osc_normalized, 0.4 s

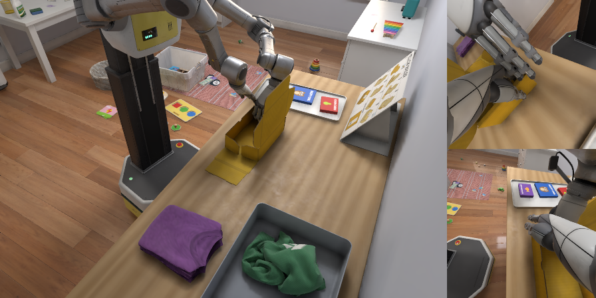R 431 101 864, -36 -19 -91, 23 93 -29, 38, tips 30 105 101, 29 151 109, 5 166 110, -17 157 105. L 532 214 796, 4 22 -97, 12 97 22, 4, tips 21 -62 131, 27 -84 132, 5 -80 138, -15 -73 131. Base. Camera 1130 -756 1633, -48 55 -68, 75 66 0

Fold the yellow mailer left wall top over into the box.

[-0.005, 0.002, -0.085, 0.000, 0.000, 0.000, 0.26, 0.000, 0.000, 0.000, 0.000, 0.000, 0.000, 0.000, 0.000, 0.000, -0.015, -0.006, 0.009, 0.000, 0.000, 0.000, 0.000, 0.000, 0.000, 1.00, 0.000, 0.000, 0.000, 0.000, 0.000, 0.000, 0.000, 0.000, 0.000, 0.000, 0.000, 0.000, 0.000, 0.000, 0.000]
